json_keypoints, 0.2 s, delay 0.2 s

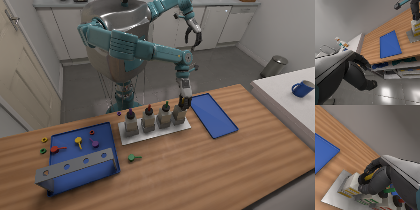R 579 -153 158, 0 -1 -100, 70 -71 1, 41, tips 15 18 125, 24 74 125, 7 75 125. L 402 238 278, 0 -1 -100, -100 1 0, 46, tips 15 -16 124, 23 -77 125, 6 -77 126. Base. Camera 719 -676 710, -32 59 -75, 82 57 10
{"right": {"points": [579.3, -152.1, 278.0, 557.5, -131.5, 157.9, 600.6, -174.8, 158.2], "thumb": [15.2, 18.4, 124.6], "index": [23.8, 73.6, 125.2], "middle": [6.8, 75.2, 125.4]}, "left": {"points": [401.4, 238.9, 398.4, 368.9, 238.5, 278.3, 434.4, 237.9, 278.4], "thumb": [15.0, -16.5, 124.4], "index": [23.4, -76.9, 125.3], "middle": [6.2, -77.2, 125.6]}, "base": [0.0, 0.0, 0.000]}

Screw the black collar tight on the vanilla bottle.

{"right": {"points": [579.3, -151.8, 277.4, 548.7, -155.9, 157.7, 608.3, -150.4, 157.2], "thumb": [15.2, 20.2, 124.6], "index": [23.8, 73.7, 126.2], "middle": [6.8, 74.1, 125.4]}, "left": {"points": [401.3, 238.3, 398.5, 369.0, 238.1, 278.4, 434.2, 237.5, 278.6], "thumb": [15.2, -16.2, 124.4], "index": [23.4, -77.1, 125.4], "middle": [6.2, -77.2, 125.5]}, "base": [0.1, 0.0, 0.000]}
